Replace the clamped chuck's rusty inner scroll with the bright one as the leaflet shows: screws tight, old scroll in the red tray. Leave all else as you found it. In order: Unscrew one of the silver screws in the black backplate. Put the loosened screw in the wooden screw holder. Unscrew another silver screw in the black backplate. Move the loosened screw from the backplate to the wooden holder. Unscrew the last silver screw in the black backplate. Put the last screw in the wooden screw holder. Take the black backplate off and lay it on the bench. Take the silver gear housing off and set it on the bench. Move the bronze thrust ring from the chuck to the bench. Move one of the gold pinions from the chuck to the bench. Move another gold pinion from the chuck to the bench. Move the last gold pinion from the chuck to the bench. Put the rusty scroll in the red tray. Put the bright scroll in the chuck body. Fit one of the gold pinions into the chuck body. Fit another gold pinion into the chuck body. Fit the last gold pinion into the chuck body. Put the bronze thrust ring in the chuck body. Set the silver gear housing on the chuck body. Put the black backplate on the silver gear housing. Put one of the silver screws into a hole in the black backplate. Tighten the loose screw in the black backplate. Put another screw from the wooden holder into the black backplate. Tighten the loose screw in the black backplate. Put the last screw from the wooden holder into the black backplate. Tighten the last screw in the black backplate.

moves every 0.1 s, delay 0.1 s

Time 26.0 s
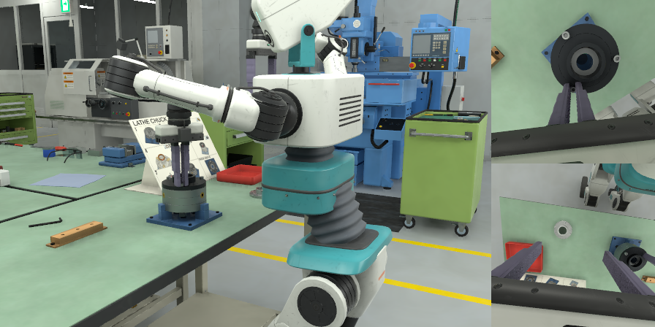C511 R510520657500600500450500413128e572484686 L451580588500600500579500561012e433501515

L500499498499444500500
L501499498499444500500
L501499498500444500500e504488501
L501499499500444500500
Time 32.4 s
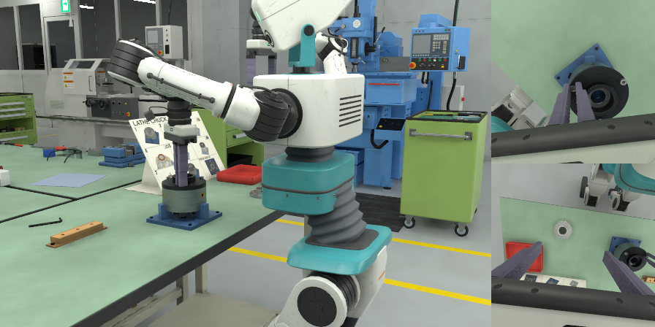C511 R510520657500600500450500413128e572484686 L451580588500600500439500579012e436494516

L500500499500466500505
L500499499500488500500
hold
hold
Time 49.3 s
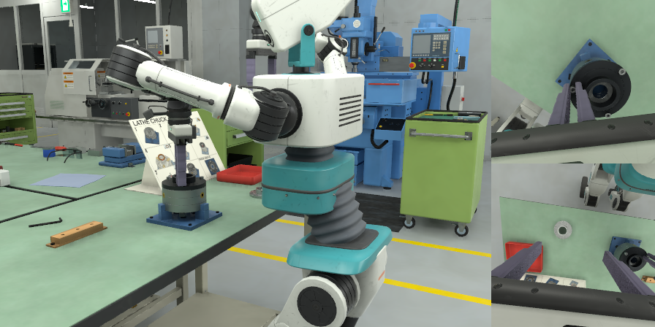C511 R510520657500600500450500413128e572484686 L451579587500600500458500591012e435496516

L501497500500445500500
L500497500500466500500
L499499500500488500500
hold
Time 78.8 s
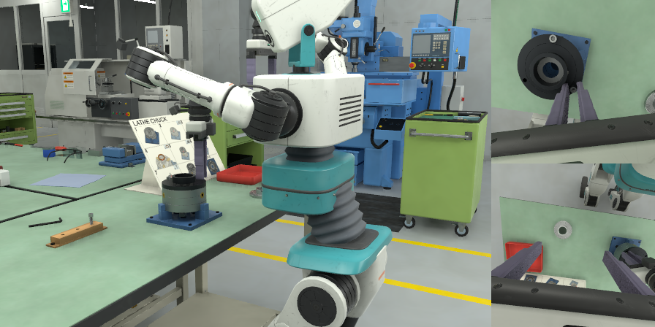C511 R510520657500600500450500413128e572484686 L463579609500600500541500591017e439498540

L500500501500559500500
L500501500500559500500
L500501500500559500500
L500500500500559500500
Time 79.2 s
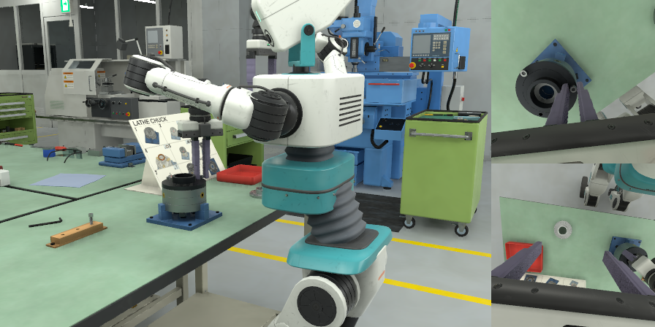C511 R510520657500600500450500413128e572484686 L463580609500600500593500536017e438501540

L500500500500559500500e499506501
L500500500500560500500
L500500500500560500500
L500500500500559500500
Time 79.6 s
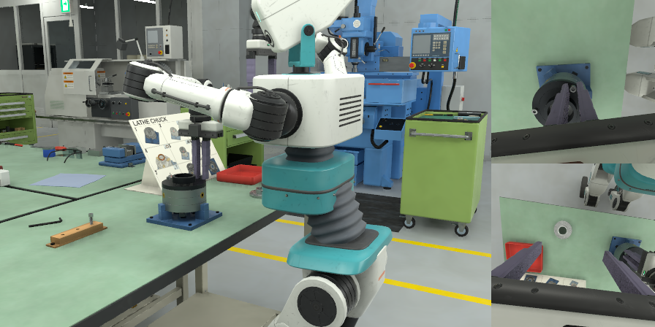C511 R510520657500600500450500413128e572484686 L463580609499600500586500449017e437505540

L499500500499559500500
L500500500499559500500
L500501500500559500500e499505500
L500501500500559500500
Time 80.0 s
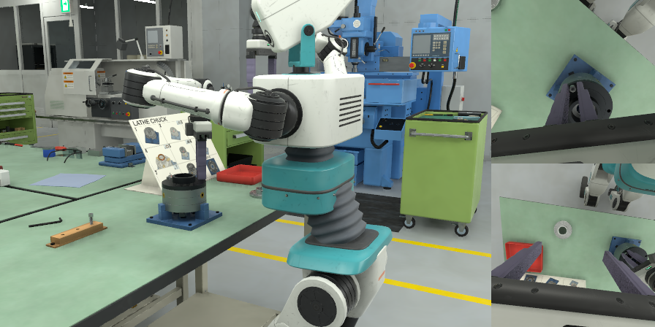C511 R510520657500600500450500413128e572484686 L463580609499600500503500400017e436509539

L500500500500560500500
L500500500500556500483
L500500500499534500500
L500500500499512500500
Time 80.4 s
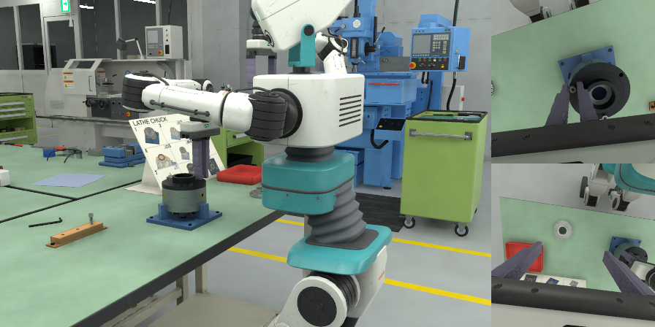C511 R510520657500600500450500413128e572484686 L463580609500600501433500426017e435511539

hold
L499500500500495500500
L499500500500475500500
L499500500500453500500e501492499
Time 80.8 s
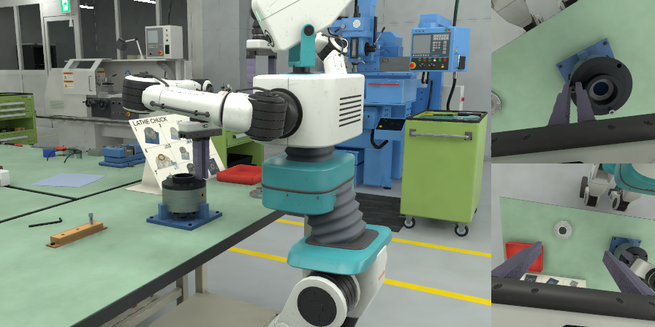C511 R510520657500600500450500413128e572484686 L463580609500600500427500432012e435512539

L499500500500442500500
L499500499500440501500
L499500499500440501500
L499500499500440500500
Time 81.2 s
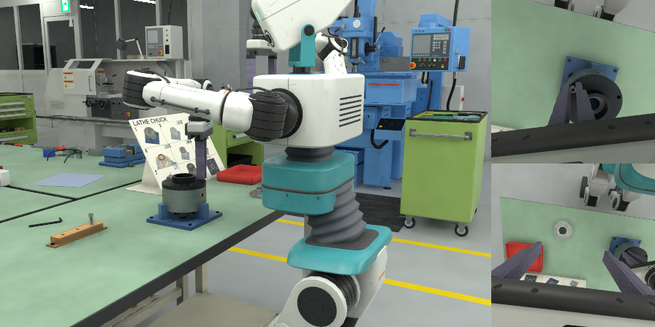C511 R510520657500600500450500413128e572484686 L463580609500600500496500400012e436509540

L499500499500439500500
L499500499500440500500e502491500
L499500499500440500500
L499500499500440500500
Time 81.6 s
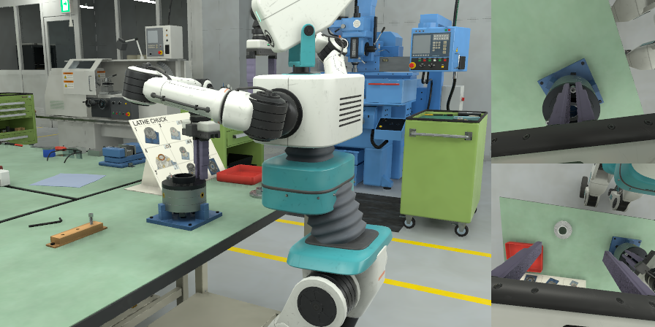C511 R510520657500600500450500413128e572484686 L463580609500600500576500435012e436506539

L499500499499440500500
L500500499499440500500e504488501
L500500499500440501500
L500500499500440501500
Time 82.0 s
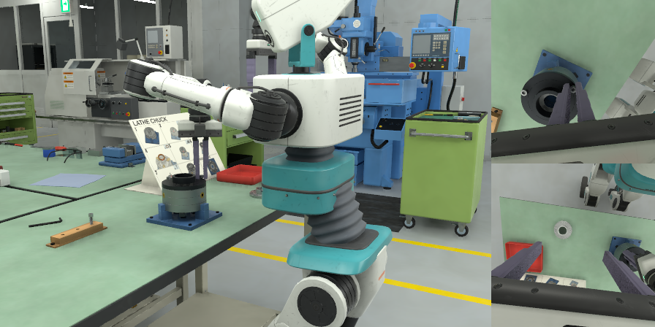C511 R510520657500600500450500413128e572484686 L463580609501600500598499519012e437502540

L500500499499440500500
L500500499499441500500
L500500499500441500500
L500499499500441500500e506485501
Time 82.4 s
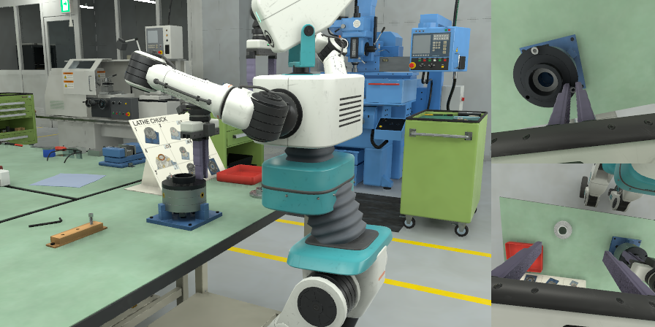C511 R510520657500600500450500413128e572484686 L463580609501600500546500589012e439498540

L500499499499441500500
L500498500499440500500
L500497500499440500500
L500496500500445500500
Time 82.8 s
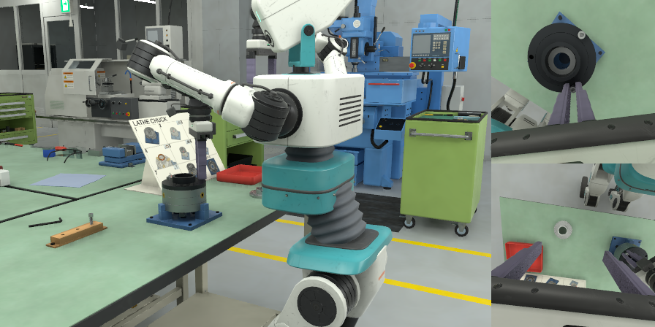C511 R510520657500600500450500413128e572484686 L463580609501600500459500591012e441492540

L499496500500466501500
L500499500500488500500
hold
L500500500500500500500
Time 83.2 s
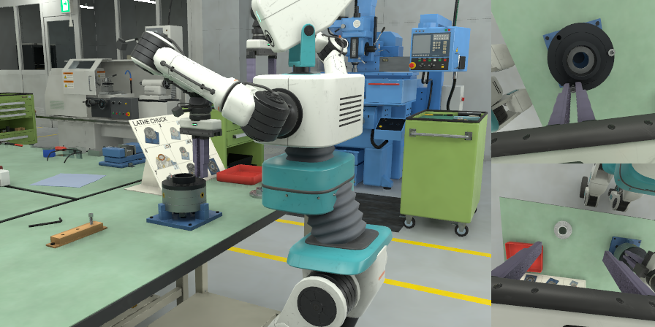C511 R510520657500600500450500413128e572484686 L463579609500600500419500558012e443488540

hold
L500497500
L500486500
L499474500500501500500
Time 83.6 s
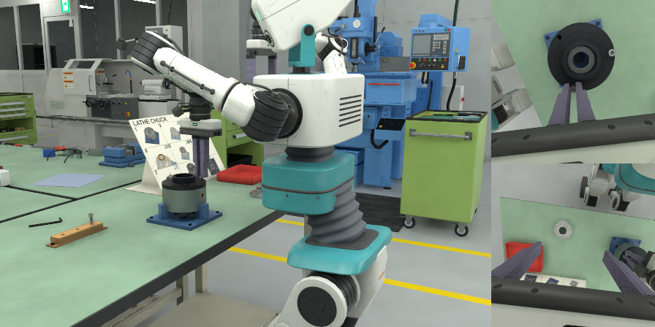C511 R510520657500600500450500413128e572484686 L463578609500600500419500558012e443488540

L497466498500507500500
L493465495500515500500
L475476485500529500500
L455490475499542500500
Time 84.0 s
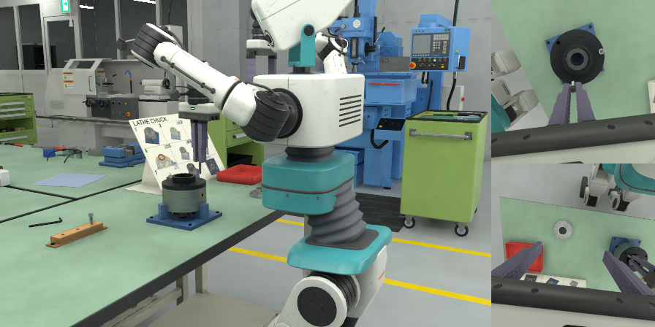C511 R510520657500600500450500413128e572484686 L462565608500600501426499567012e444484536

L446498469499548499500
L445500468500550500500
L445501468500550501500
L445501468500550501500e493514472
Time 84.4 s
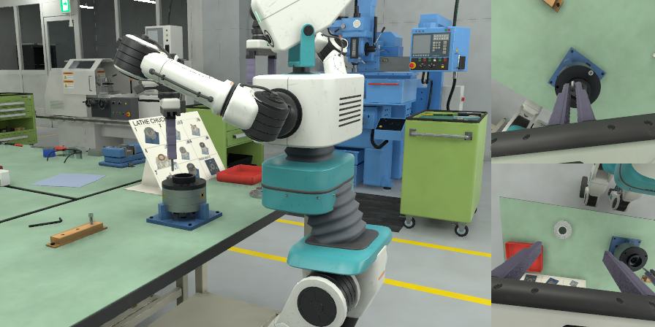C511 R510520657500600500450500413128e572484686 L440562596501600501485500599012e437492521

L446500469500549501500
L447500470500548501500
L447500470499548501500
L447500470499548501500
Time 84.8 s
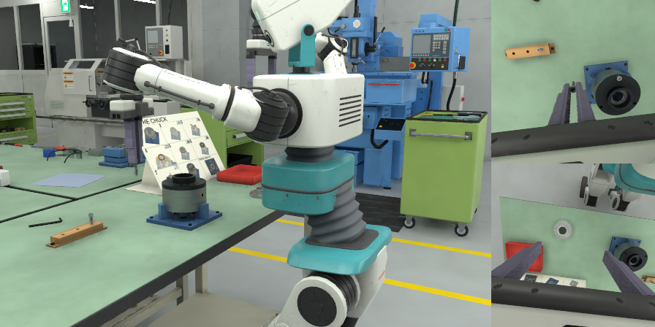C511 R510520657500600500450500413128e572484686 L416562582501600500555499584012e434498509

L449501471500547501500
L450502472500546500500
L455514474500547500500
L462532479500549501500
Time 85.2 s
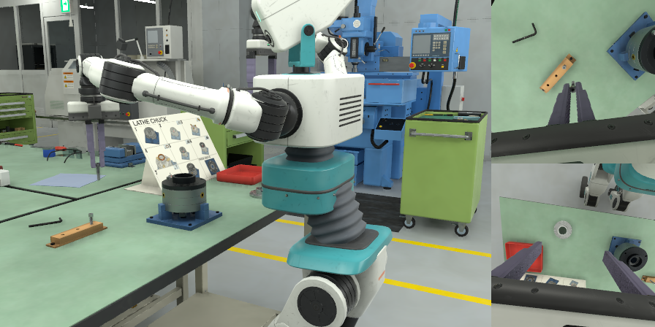C511 R510520657500600500450500413128e572484686 L394563569501600500596499528012e433504506

L474546487500547501500
L489553495500541501500e497520498
L498549500500528501500
L500538501501513501500
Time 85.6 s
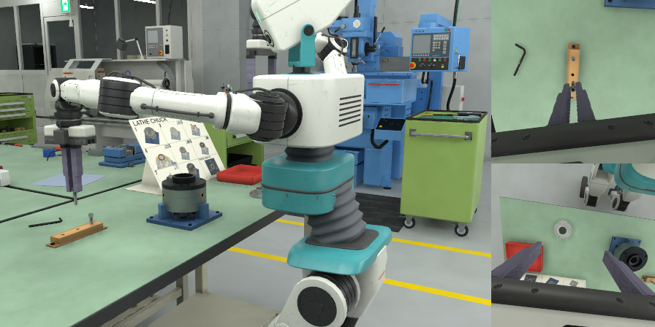C511 R510520657500600500450500413128e572484686 L382581563501600499592499461012e431513506

L500523500
L500509500
hold
L501500501
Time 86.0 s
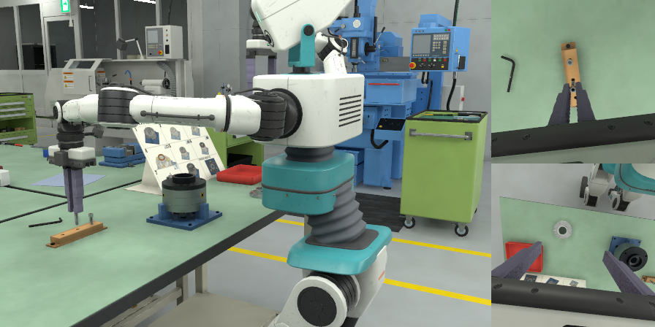C511 R510520657500600500450500413128e572484686 L382592563500600500587500451012e431517505

hold
L500503500
L501508501
L501510501
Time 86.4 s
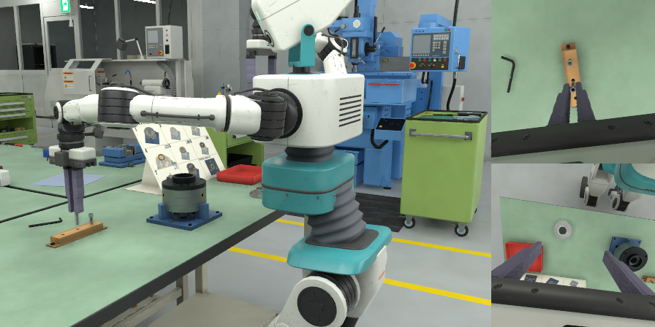C511 R510520657500600500450500413128e572484686 L382592563500600500587500451012e431517505

L500509501
L500509500
L500513500
L500512500
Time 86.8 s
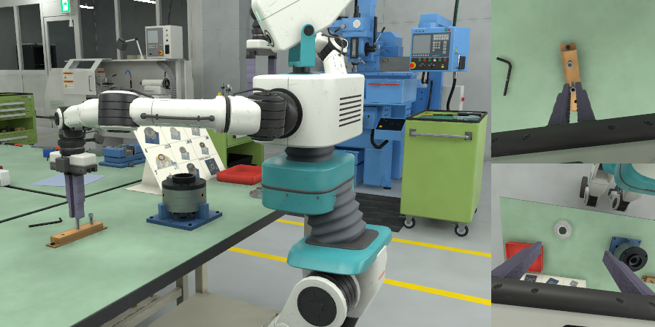C511 R510520657500600500450500413128e572484686 L383597563500600500587500451012e431520506

hold
hold
hold
L499501500500500500510
L499501500500500500507
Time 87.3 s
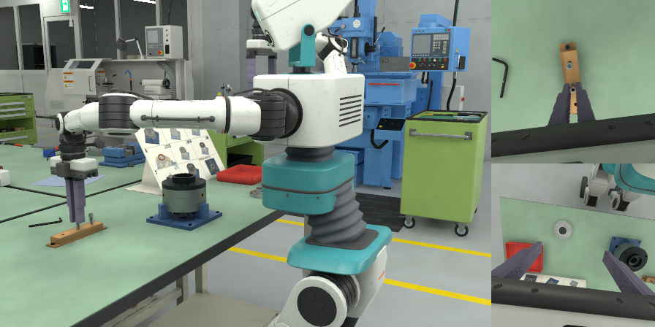C511 R510520657500600500450500413128e572484686 L383599563500600500587500451012e431520506

hold
hold
hold
hold
hold
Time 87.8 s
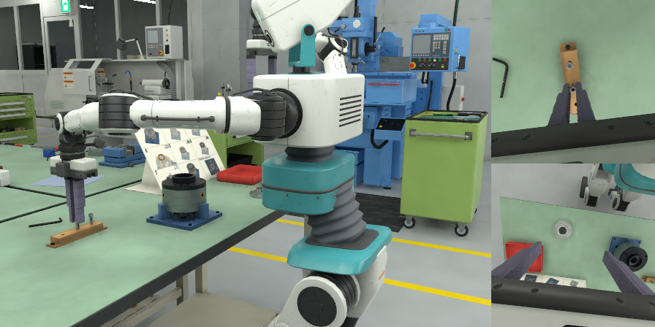C511 R510520657500600500450500413128e572484686 L383599563500600500587500451019e431521506

hold
L500498500
L500490500
L500480500
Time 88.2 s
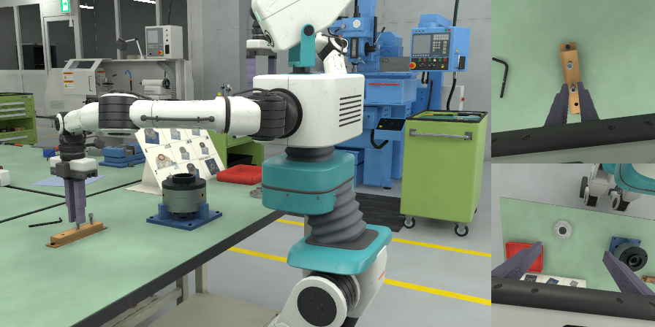C511 R510520657500600500450500413128e572484686 L383599563500600500587500451019e431521506

L500466500500502500500
L502456501500508500500
L508449506500526500500
L516451513499543499500
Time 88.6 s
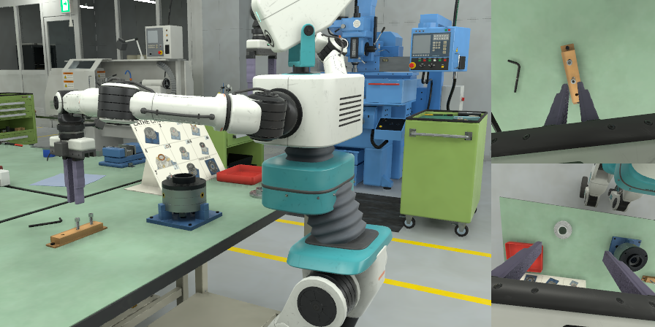C511 R510520657500600500450500413128e572484686 L383583563499600500582501443019e431515505

L529466524499550499500
L540484534500550500500e501489509
L545495538500550500500
L546499538499551500500
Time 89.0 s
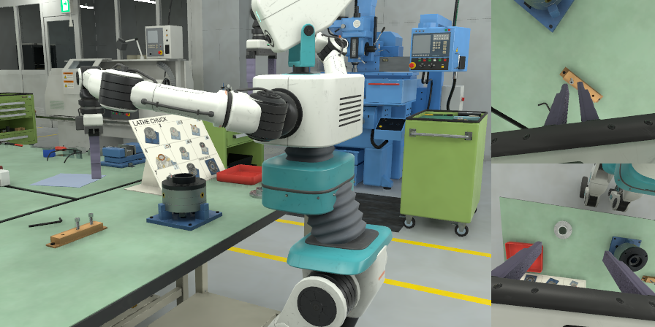C511 R510520657500600500450500413128e572484686 L397570575499600500521500402019e432508508

L546500538500551499500
L547500538500550499500
L547500539500550499500
L546501539500550499500
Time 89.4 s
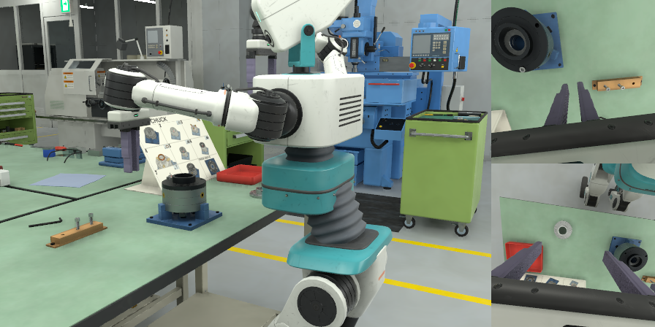C511 R510520657500600500450500413128e572484686 L417570592499600500447500415019e432508517

L544501537500548499500e505498533
L540502533500544500500
L528509523501535500500
L515515512501523499500
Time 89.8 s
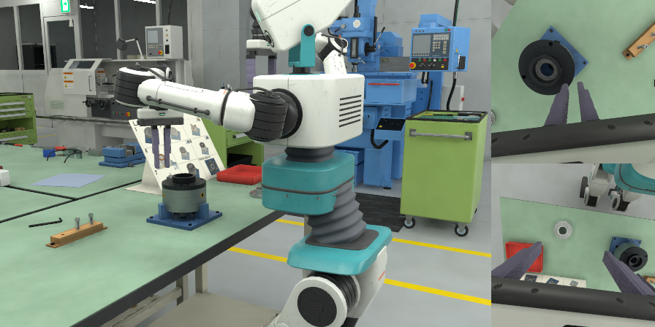C511 R510520657500600500450500413128e572484686 L437572608499600500403499474019e434508533

L505511504500511499500
L501504501500503500500
hold
hold
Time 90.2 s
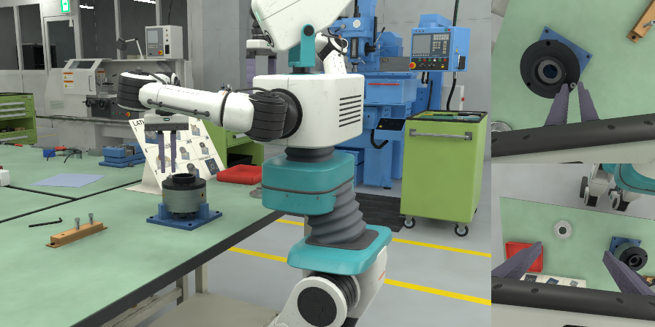C511 R510520657500600500450500413128e572484686 L438575609500600500401500484019e434510534

L500507500500506500500
L500514500500511500500
L500512500500508500500
L499507500500503500481
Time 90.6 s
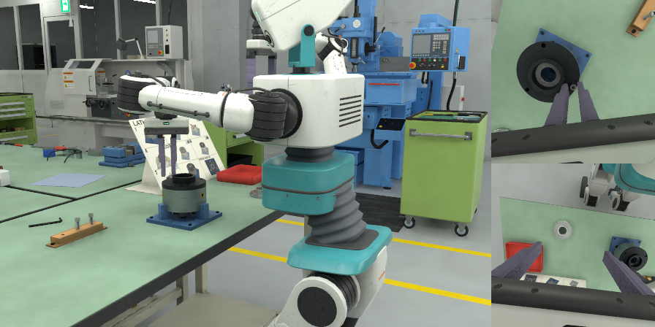C511 R510520657500600500450500413128e572484686 L438578609500600500400500493019e434512534

L500504500
L500502500
hold
hold
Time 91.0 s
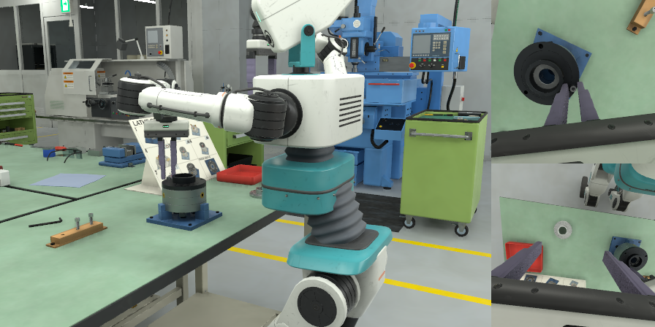C511 R510520657500600500450500413128e572484686 L438580609500600500400500495014e433513534

hold
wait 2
L500500499500476500500
L500500499500453500500
L500499499500445500500
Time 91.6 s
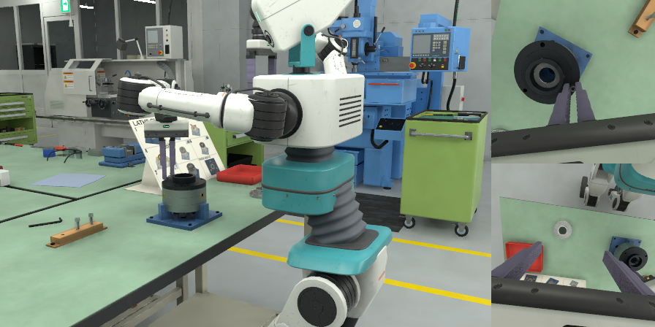C511 R510520657500600500450500413128e572484686 L438580609500600500404500471012e433512534

L500499500500444500500e501493500
L500499500500444500500
L500499500500444500500
L500499499500444500500
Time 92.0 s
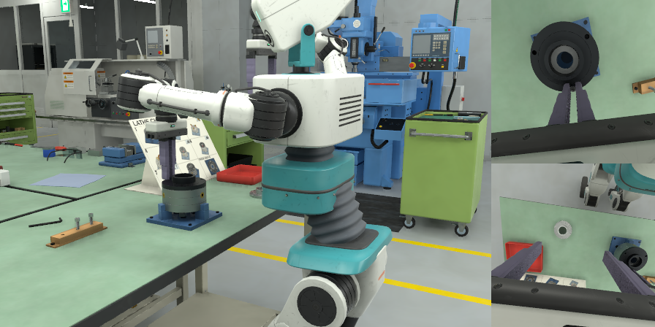C511 R510520657500600500450500413128e572484686 L438580609500600500449500414012e434510534

L500499499500444500500
L500499500500444500500
L500499500500444500500e502492501
L500499500500444500500
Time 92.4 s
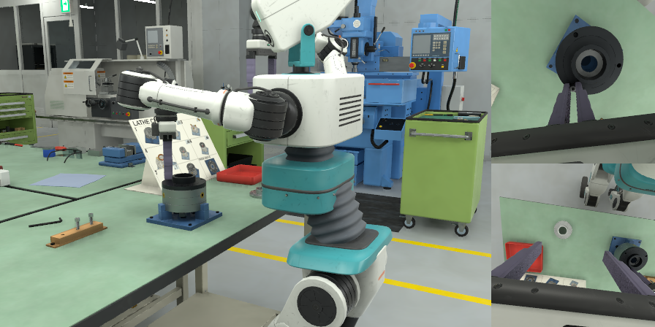C511 R510520657500600500450500413128e572484686 L438580609500600500531500405012e434509534

L500499500500444500500
L500499499500444500500
L500499500500444500500
L500499500500444500500
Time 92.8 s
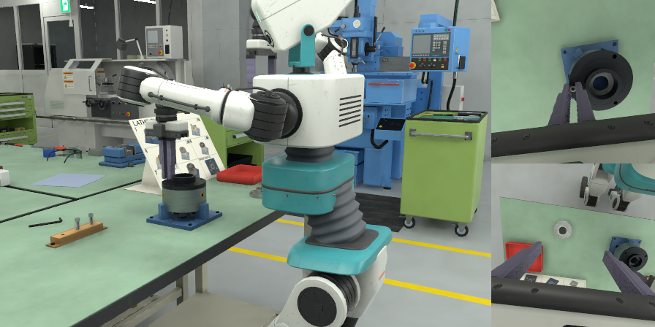C511 R510520657500600500450500413128e572484686 L438580609500600500592500460012e435506534

L500499500500444500500e503489502
L500499500500444500500
L500499500499444500500
L500499500499444500500
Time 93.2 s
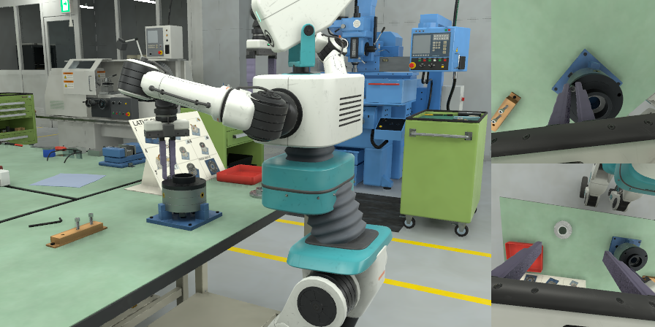C511 R510520657500600500450500413128e572484686 L438579609500600500591500542012e436503535

L500499500500444501500
L500499500500444501500
L500499499500444500500
L500499499500444500500
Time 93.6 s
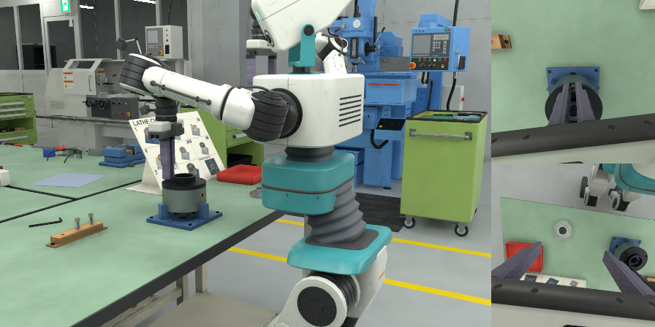C511 R510520657500600500450500413128e572484686 L438579609501600500518500598012e437499535

L500499499500444500500
L500499500499444500500e506487503
L500499500499444500500
L500499500499444500500
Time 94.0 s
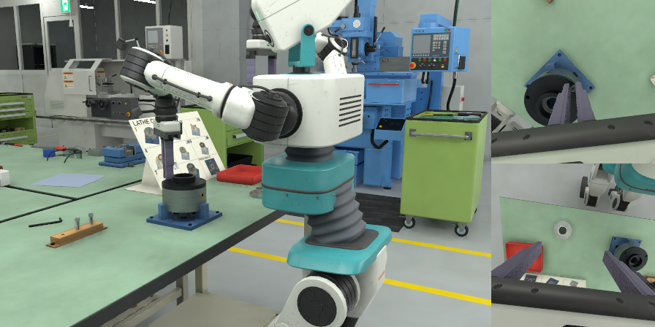C511 R510520657500600500450500413128e572484686 L438579609501600501447500585012e438496535

L500499499500448500510
L500499499500467500505
hold
hold
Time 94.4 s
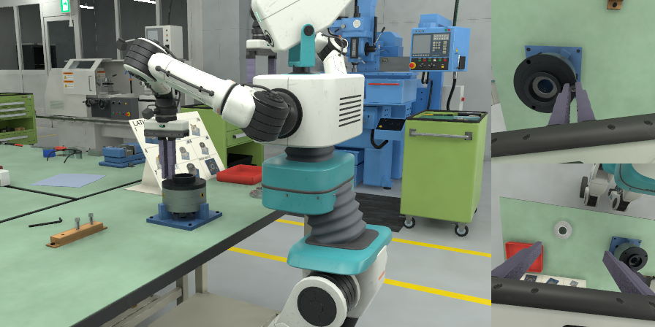C511 R510520657500600500450500413128e572484686 L438579609500600501405500530012e440492536

hold
L500500500500500500500
hold
hold
L500500500500525500500
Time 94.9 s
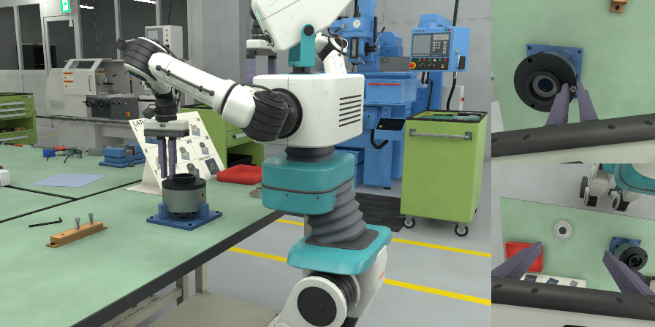C511 R510520657500600500450500413128e572484686 L438579609500600501404500529017e440492536

L500500500500550500500
L500501500500559500500
L500501500500559500500
L500500500500559500500
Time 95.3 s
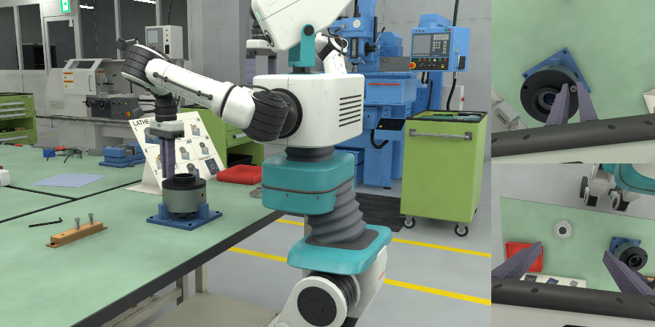C511 R510520657500600500450500413128e572484686 L438579609501600500455500590017e438497535

L500500500500559500500
L500500500500559500500e498506500
L500500500500559500500
L500500500500560500500
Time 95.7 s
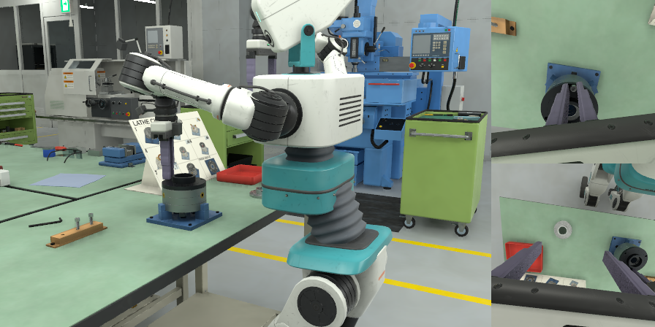C511 R510520657500600500450500413128e572484686 L438579609501600500531500595017e437500535

L500501500500560500500
L500501500500559500500
L500500500500559500500
L500500500500559500500
